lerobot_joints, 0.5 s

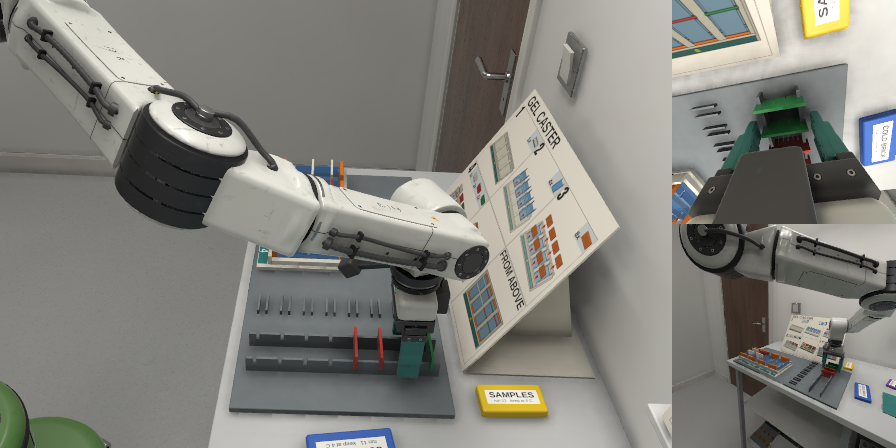R joints 56 82 -115 79 -94 64 -155, 816 -131 39, 0 0 -100, 0 -100 0, 72. Torso joints 558. Base. Camera 686 -802 707, 3 82 -57, 100 0 5
{"j1.pos": 56.0, "j2.pos": 81.8, "j3.pos": -115.0, "j4.pos": 78.9, "j5.pos": -93.7, "j6.pos": 64.0, "j7.pos": -154.6, "grip.pos": 76, "t1.pos": 557.5, "forward.pos": 0.0, "left.pos": 0.0, "turn_left.pos": 0.0}

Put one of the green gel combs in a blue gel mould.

{"j1.pos": 56.1, "j2.pos": 82.1, "j3.pos": -114.9, "j4.pos": 79.2, "j5.pos": -93.5, "j6.pos": 64.2, "j7.pos": -154.5, "grip.pos": 52, "t1.pos": 557.5, "forward.pos": 0.0, "left.pos": 0.1, "turn_left.pos": 0.0}
